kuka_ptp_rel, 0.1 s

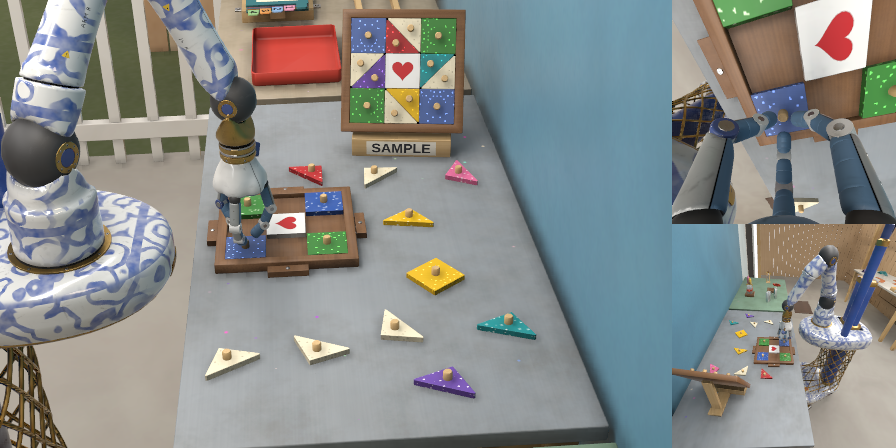R joints -57 26 -38 138 40 26 30, 342 125 51, 0 1 -100, 72 -69 -1, 20, tips 0 -18 146, 15 9 146, -16 9 146. Torso joints 572. Base. Camera 432 -1361 991, 4 85 -53, 100 -6 -2

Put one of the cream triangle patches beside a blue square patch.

PTP_REL {A1 2.27, A2 -0.34, A3 -0.42, A4 -0.12, A5 -0.74, A6 0.41, A7 -1.95}
GRIP(20.9)
SET_index({index_x 1.2, index_y 0.2, index_z 0.4})
